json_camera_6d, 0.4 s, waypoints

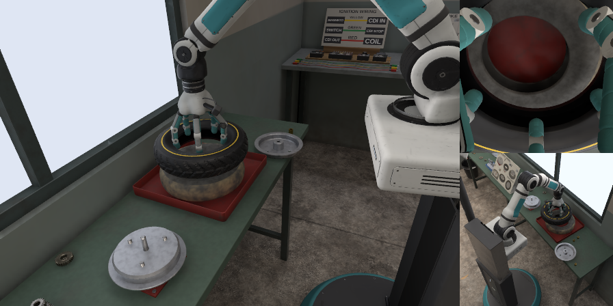R -87 -43 935, 6 86 51, -96 -9 25, 122, tips 0 -70 147, 65 -21 150, 40 56 151, -40 55 150, -66 -21 150. Base. Camera 611, -6 -86 -51
{"arm": {"position": [-0.087, -0.043, 0.935], "rotation": [-0.263, 0.510, -0.819, -0.963, -0.088, 0.255], "gripper": 0.122, "thumb": [0.000, -0.070, 0.147], "index": [0.065, -0.021, 0.150], "middle": [0.040, 0.056, 0.151], "ring": [-0.040, 0.055, 0.150], "little": [-0.066, -0.021, 0.150]}, "base": [0.000, 0.000, 0.000]}

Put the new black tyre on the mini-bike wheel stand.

{"arm": {"position": [-0.120, 0.006, 0.853], "rotation": [-0.113, 0.518, -0.848, -0.992, -0.012, 0.125], "gripper": 0.158, "thumb": [0.000, -0.110, 0.132], "index": [0.117, -0.039, 0.123], "middle": [0.074, 0.100, 0.123], "ring": [-0.073, 0.101, 0.122], "little": [-0.117, -0.041, 0.122]}, "base": [0.000, 0.000, 0.000]}
